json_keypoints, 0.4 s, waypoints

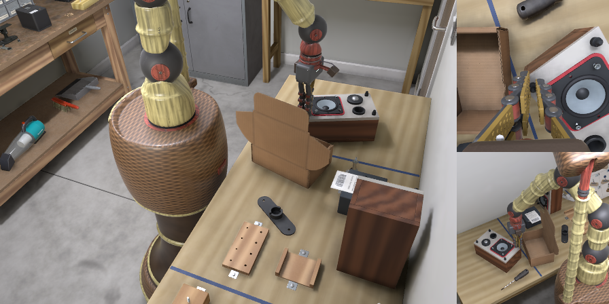R 426 214 138, 0 -1 -100, 22 98 -1, 8. Base. Camera 692 -876 935, -35 66 -66, 91 41 -7
{"arm": {"points": [426.0, 215.2, 257.7, 422.9, 200.6, 137.8, 429.1, 228.0, 137.6]}, "base": [0.0, 0.0, 0.000]}

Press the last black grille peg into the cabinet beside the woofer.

{"arm": {"points": [424.6, 213.9, 233.7, 420.4, 200.6, 113.8, 426.1, 226.2, 113.6]}, "base": [0.3, 0.3, 0.000]}
